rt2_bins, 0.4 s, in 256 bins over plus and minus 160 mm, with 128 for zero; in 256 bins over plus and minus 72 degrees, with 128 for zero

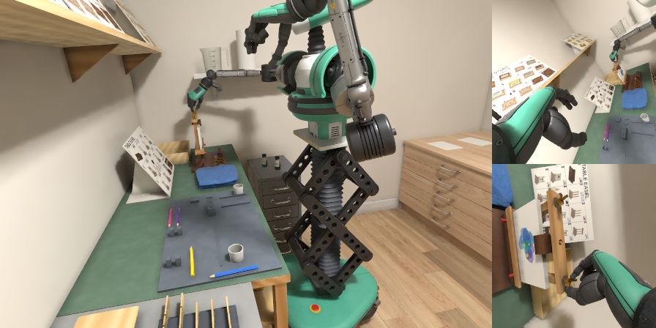R 480 -668 1071, 21 -47 -85, 84 54 -9, 6, tips 15 32 124, 15 61 126, 6 44 75, -10 40 66, -21 39 60. L 301 302 1326, 30 -40 -87, -51 71 -50, 57, tips 15 -11 124, 23 -83 126, 6 -82 126, -10 -40 66, -21 -39 59. Base. Camera 488 1039 1315, -16 -93 -34, -98 19 -8

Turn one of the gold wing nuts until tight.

0 129 128 127 129 129 114 240 128 128 128 128 128 128 128 128 128 128 128 128 128 128 128 128 128 128 128 128 128 104 128 128 128 128 128 128 128 128 128 128 128 128 128 128 128 128 128 128
